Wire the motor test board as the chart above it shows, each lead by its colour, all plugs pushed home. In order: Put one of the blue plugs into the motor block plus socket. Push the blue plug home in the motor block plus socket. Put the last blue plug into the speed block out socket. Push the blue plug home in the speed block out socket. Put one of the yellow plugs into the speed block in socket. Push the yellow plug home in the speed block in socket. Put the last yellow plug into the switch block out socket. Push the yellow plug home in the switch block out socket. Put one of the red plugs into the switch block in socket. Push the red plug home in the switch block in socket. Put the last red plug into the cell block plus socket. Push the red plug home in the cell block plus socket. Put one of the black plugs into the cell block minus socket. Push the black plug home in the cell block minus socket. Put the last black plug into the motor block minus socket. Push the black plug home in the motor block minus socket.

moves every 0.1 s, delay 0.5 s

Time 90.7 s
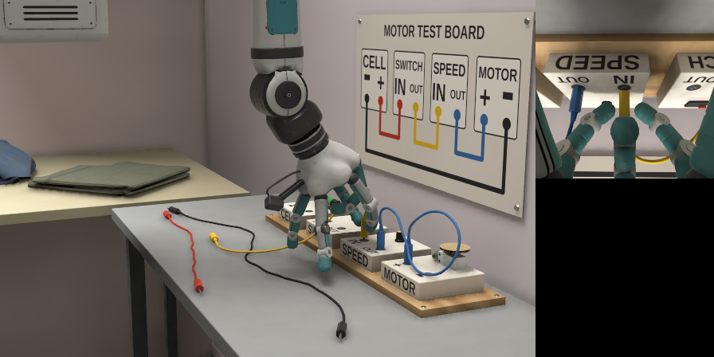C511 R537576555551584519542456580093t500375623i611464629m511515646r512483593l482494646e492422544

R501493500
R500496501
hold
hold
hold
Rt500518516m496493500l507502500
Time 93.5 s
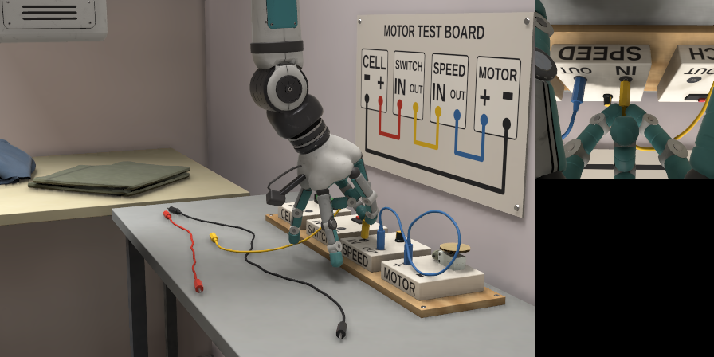C511 R538574555552583520541456580076t500393639i611464629m502510646r512483593l489501646e492422543

R498500500
R498498500
R498499500m490495496l514500491
Rm486499497l514500491
Rm485500497l515500491
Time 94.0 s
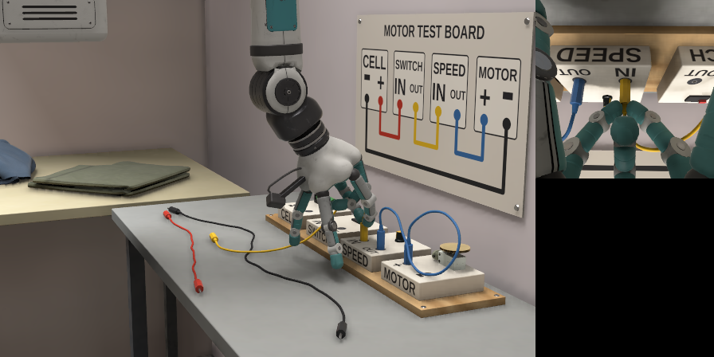C511 R538574555552583520541455580075t500393639i611464629m506506645r512483593l492497645e492421544

Rm484498495l516499490
Rt500499499m496508500l497498500
Rt500485487m506505501l492499501
Rt500483485m511501501l492500501
Rm511502501l492499501
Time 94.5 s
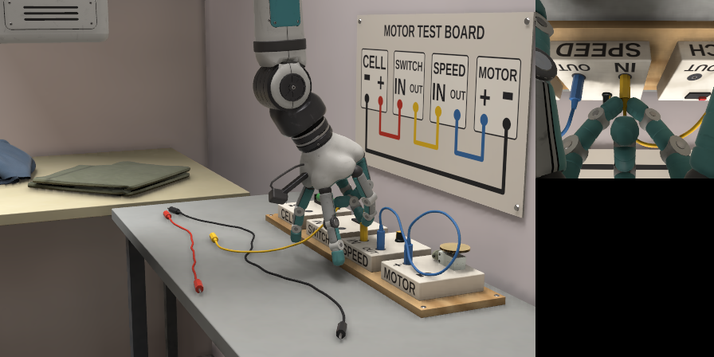C511 R539573555551584520541456580074t500393639i611464629m503507646r512483593l495493645e491420544

Rt500494494m508504500l492499501
Rm504504501l494500501
Rl497502501
Rl499502501
Rm500501500
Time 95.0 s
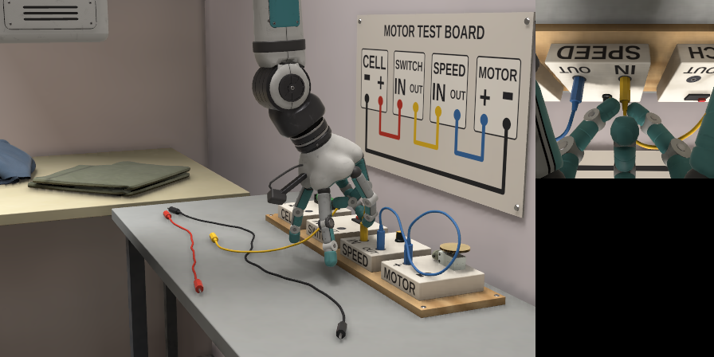C511 R538573555551584520541456580088t500378625i611464629m507510646r512483593l488492645e491420544

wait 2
R497494499l500501500
R494488498
R488480498501501500500
R482474499502502501500
R472476503506505504500
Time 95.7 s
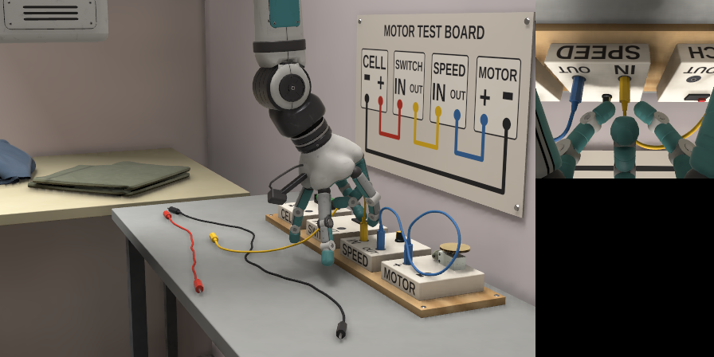C511 R538573555551584520541456580093t500375623i611464629m511515647r512483593l483494646e491420544

R465482509511509506500
R467490510516513508500
R474497509519515510500
R479501509520516511500
R479503509520516512500
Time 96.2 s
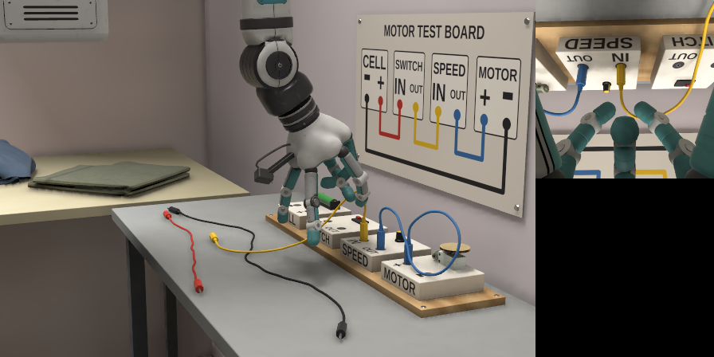C511 R530563555549584521546454576093t500375623i611464629m511515647r512483593l483495646e485409543

R479503509520516513500
R480503509519516514500
R480503508518515515500
R481504509518514516500
R481505509518514517500
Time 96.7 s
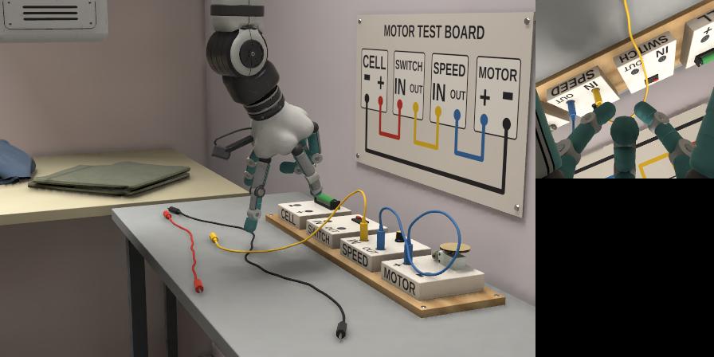C511 R515561561541583537573445541093t500375623i611464629m511515647r512483593l483495646e483408539

R482505509517514518500
R482505508516513519500
R481506508515512520500
R481507508514511521500
R482507509514511522500
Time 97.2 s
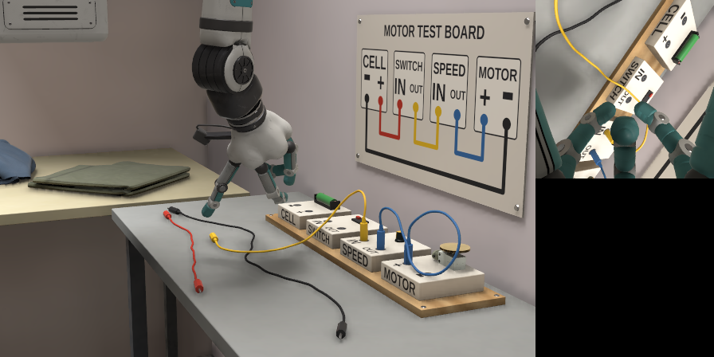C511 R504564567530578555593464500093t500375623i611464629m511515647r512483593l483495646e486413533

R483507509513510523500
R483509508511508524500
R483510508509506525500
R483511509508504526500
R483513509506503525500
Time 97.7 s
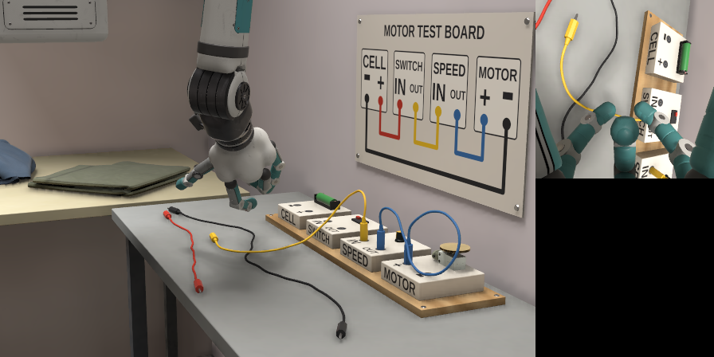C511 R493567573514568572595511471093t500375623i611464629m511515647r512483593l483495646e489422527

R484515509504501523500
R487516508502500517500
R490516506501499511500
R493513503
R496508501500500502500
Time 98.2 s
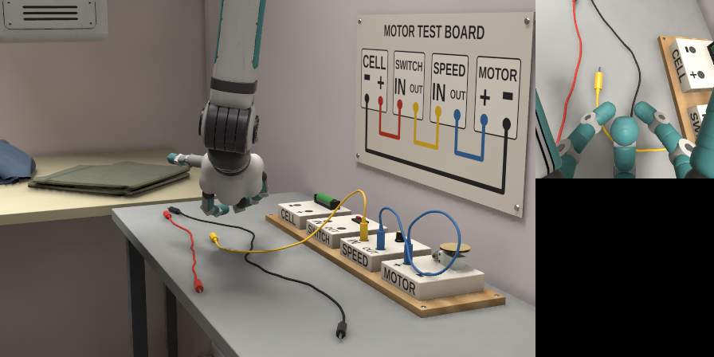C511 R483574578490558581575558468093t500375623i611464629m511515647r512483593l483495646e493434526

R498503500
hold
hold
hold
R498501505500500499500
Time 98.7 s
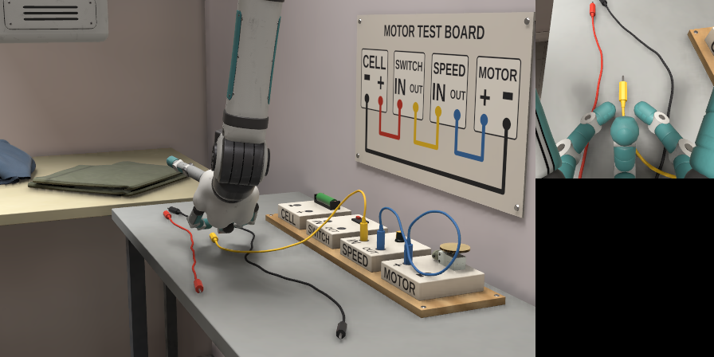C511 R479581580481555581566569470093t500375623i611464629m511515647r512483593l483495646e496445528

R497504511
R496509515500499499500
R495513515501499498500
R496515510
R498513504
R499510500
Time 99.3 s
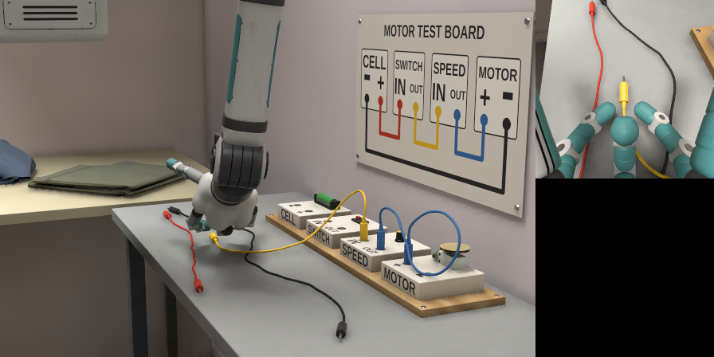C511 R479582583481555581566568469093t500375623i611464629m511515647r512483593l483495646e497446530

R498506499
R499504500m498502501l498501501
Rm495504501l495504503
Rm493507502l492506504
Rm492509502l490509504
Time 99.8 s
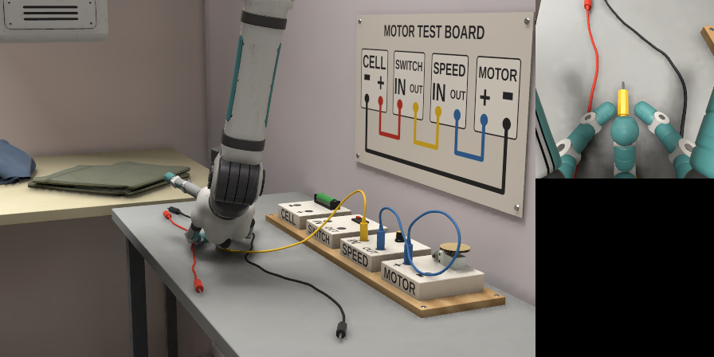C511 R478589587481554582568568471093t500375623i611464629m512513646r512483593l484493646e498454534

Rt500516514m488500499l505511499
Rt500518515m487490491l514509491
Rt500514512l512508491
Rm492496495l506507494
Rm491498496r499501504l506509495
Rr498502506
